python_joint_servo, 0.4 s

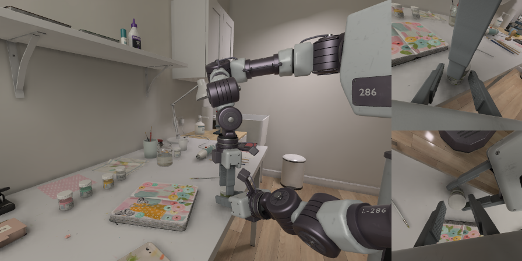R joints 84 46 -108 119 -72 -15 167, 400 -245 49, 0 0 -100, 10 99 0, 50. L joints 54 7 -118 85 18 -8 -122, 401 -243 23, 18 -93 -33, -98 -19 0, 54. Torso joints 713. Camera 663 256 339, -30 -94 -18, -95 31 0
right.servo_j([1.458, 0.806, -1.879, 2.076, -1.262, -0.258, 2.916])
right.gripper.move(0.050)
left.servo_j([0.948, 0.128, -2.053, 1.486, 0.314, -0.141, -2.131])
left.gripper.move(0.054)
torso.move(0.713)

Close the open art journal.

right.servo_j([1.494, 1.066, -1.838, 2.008, -1.039, -0.143, 2.161])
left.servo_j([1.072, 0.274, -1.992, 1.730, 0.203, -0.331, -1.943])
torso.move(0.714)
